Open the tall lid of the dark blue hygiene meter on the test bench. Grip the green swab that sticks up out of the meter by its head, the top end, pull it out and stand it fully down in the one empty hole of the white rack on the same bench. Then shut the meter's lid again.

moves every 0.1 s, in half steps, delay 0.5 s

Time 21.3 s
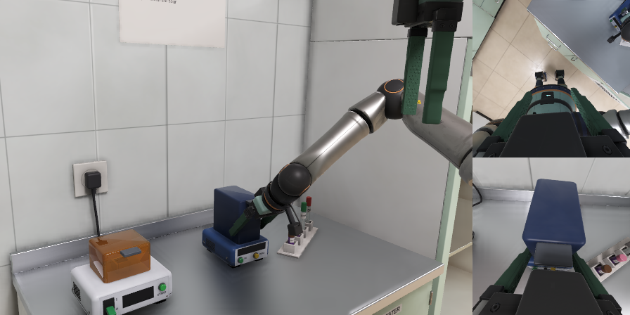C513 R508602496461571559583500555080e586517477 L555516378500600500513500599080e573482313

R533460454
R536448447496500495500
R536438447490500493500
R532430451485502490500
R528430458482502486500e540478500
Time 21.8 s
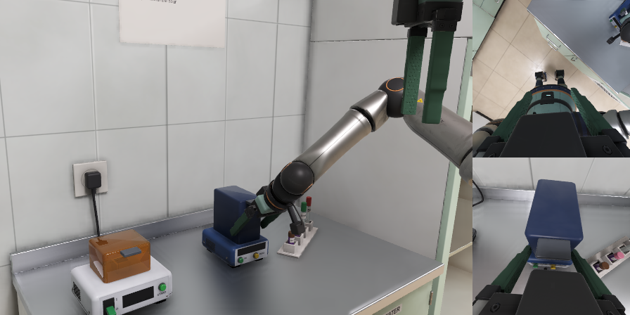C513 R510598492461571558583500555080e588515477 L555516378500600500513500599080e573482313

R522438466482500486500
R515454476487500491500
R507472486491500495500
R503488495
hold
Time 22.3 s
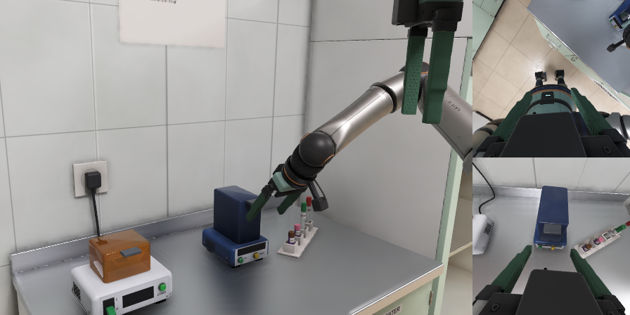C513 R519582478467579551584500555080e598507477 L555516378500600500513500599080e573482313

hold
hold
hold
hold
hold
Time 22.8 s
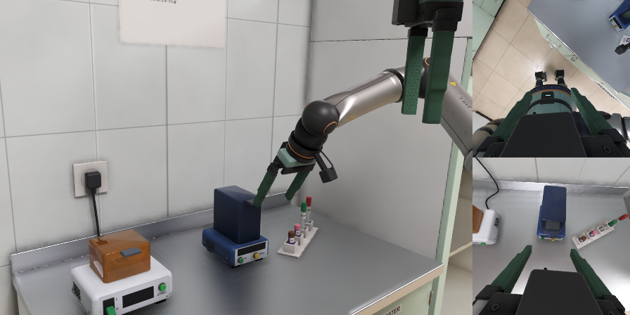C513 R521575475470584545583500555080e601505477 L555516378500600500513500599080e573482313

hold
hold
hold
hold
hold
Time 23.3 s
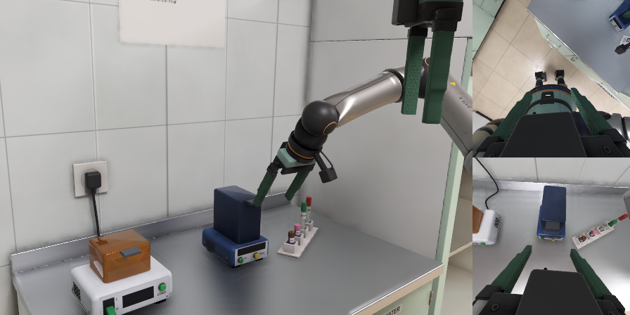C513 R521575475470584545584500555080e601505477 L555516378500600500513500599080e573482313

hold
hold
hold
hold
hold
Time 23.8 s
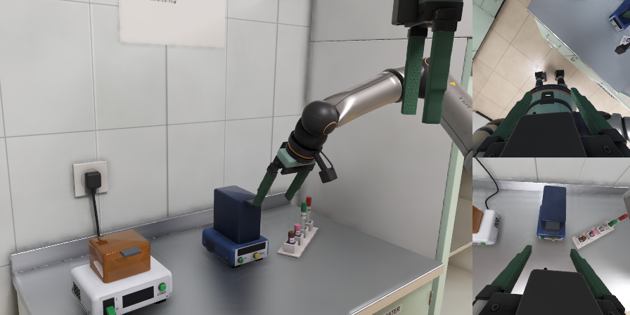C513 R521575475470584545584500555080e601505477 L555516378500600500513500599080e573482313

done
